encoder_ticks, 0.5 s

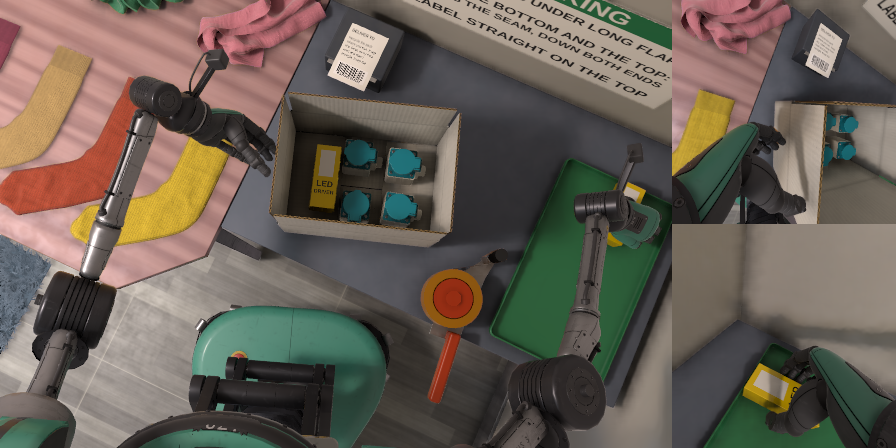R joints 40 48 -47 40 25 -62 119, 474 -651 38, 27 -9 -96, -34 -94 -1, 58, tips 15 10 124, 21 83 125, 4 83 125, -12 84 122, -28 86 110. L joints 41 8 -23 64 56 -96 59, 492 11 175, -57 -73 -38, -53 -3 85, 80, tips 15 1 125, 21 -94 125, 4 -94 125, -13 -95 122, -27 -96 107. Torso joints 386. Base. Camera 269 -131 1199, 12 2 -99, 8 -100 -1
2506,2594,1514,2505,2328,1341,3403,58,15,10,124,21,83,125,4,83,125,-12,84,122,-28,86,110,2514,2135,1784,2779,2689,958,2721,80,15,1,125,21,-94,125,4,-94,125,-13,-95,122,-27,-96,107,386,0,0,2048

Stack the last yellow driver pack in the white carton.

2504,2595,1514,2509,2328,1340,3406,47,15,15,124,21,77,125,4,77,125,-12,77,122,-28,82,110,2514,2135,1784,2779,2689,958,2721,80,15,1,124,21,-94,125,4,-95,126,-13,-95,122,-27,-96,107,386,0,0,2048
